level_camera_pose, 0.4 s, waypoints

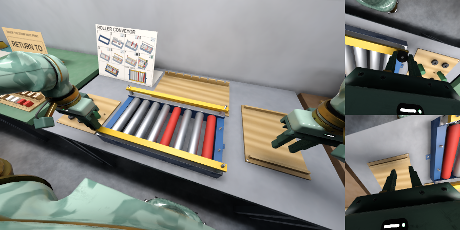R 320 311 134, 1 100 1, -95 1 30, 33. L -291 350 233, 0 100 1, -97 0 26, 29. Base. Head 17 52. Camera 468, 0 78 62, 100 0 0
R580578283501600501405501530033 L427587308500600501403500526029 B500500500 E500500

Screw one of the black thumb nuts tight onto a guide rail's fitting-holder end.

L428588308499600501434499575001 E499500
